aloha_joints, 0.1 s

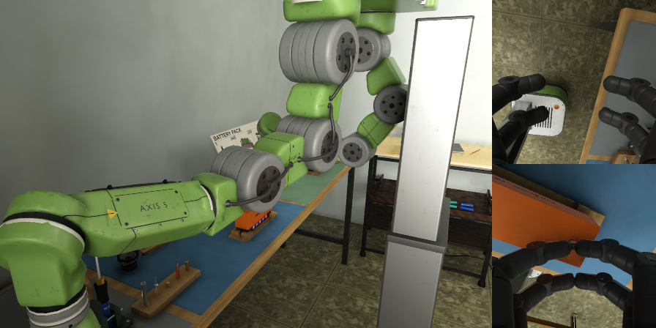R joints 4 -34 56 82 45 -128 107, 395 -221 98, 3 -1 -100, 42 -90 3, 3, tips 18 -10 131, 18 9 132, -18 7 130, -18 -7 130. L joints 77 10 59 32 45 -126 155, 199 689 170, 0 0 -100, 99 12 0, 53, tips 18 35 134, 18 -35 134, -18 -34 134, -18 34 134. Torso joints 788. Base. Camera -148 871 599, 48 -82 -30, -87 -50 -2
[1.337, 0.168, 1.036, 0.557, 0.783, -2.200, 2.706, 0.42, 0.018, 0.035, 0.134, 0.018, -0.035, 0.134, -0.018, -0.034, 0.134, -0.018, 0.034, 0.134, 0.070, -0.589, 0.969, 1.440, 0.791, -2.239, 1.860, 0.02, 0.018, -0.010, 0.131, 0.018, 0.009, 0.132, -0.018, 0.007, 0.130, -0.018, -0.007, 0.130, 0.788, 0.000, 0.000, 0.000]

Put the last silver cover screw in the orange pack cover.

[1.337, 0.168, 1.036, 0.557, 0.783, -2.200, 2.706, 0.61, 0.018, 0.049, 0.144, 0.018, -0.052, 0.145, -0.018, -0.052, 0.144, -0.018, 0.052, 0.144, 0.070, -0.589, 0.969, 1.440, 0.791, -2.239, 1.860, 0.00, 0.018, -0.008, 0.130, 0.018, 0.005, 0.130, -0.018, 0.006, 0.130, -0.018, -0.006, 0.129, 0.788, 0.000, 0.000, 0.000]
